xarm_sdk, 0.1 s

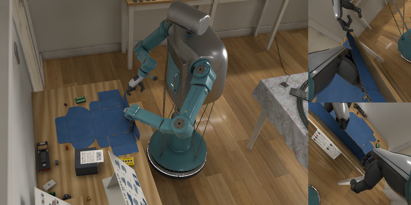R 342 -51 52, -9 -1 -100, 99 10 -9, 40, tips 15 9 117, 15 85 118, 6 43 74. L 437 139 12, 10 0 -99, -3 100 0, 73, tips 15 14 122, 15 -105 124, 6 -44 74. Base. Camera 744 1349 1453, -25 -66 -71, -96 29 7
right.set_servo_cartesian([342.2, -51.4, 52.2, -174.8, 0.2, 95.8])
right.set_gripper_position(357)
right.move_thumb(14.9, 8.6, 117.1)
right.move_index(15.1, 84.8, 118.1)
right.move_middle(6.1, 43.0, 74.4)
left.set_servo_cartesian([436.5, 139.2, 12.1, -179.8, 5.9, -178.3])
left.set_gripper_position(649)
left.move_thumb(14.7, 14.2, 122.0)
left.move_index(14.9, -104.6, 124.0)
left.move_middle(6.2, -43.6, 74.3)
base.move(0.0, 0.0, 0.0)

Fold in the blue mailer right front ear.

right.set_servo_cartesian([344.2, -51.4, 50.4, -174.7, 0.2, 95.8])
right.set_gripper_position(362)
right.move_thumb(14.9, 7.6, 117.2)
right.move_index(15.8, 85.0, 117.9)
right.move_middle(6.0, 43.0, 74.4)
left.set_servo_cartesian([435.8, 141.7, -5.4, -181.1, 5.2, -178.2])
left.set_gripper_position(621)
left.move_thumb(16.7, 8.2, 123.0)
left.move_index(15.6, -107.1, 123.1)
left.move_middle(6.1, -43.9, 74.4)
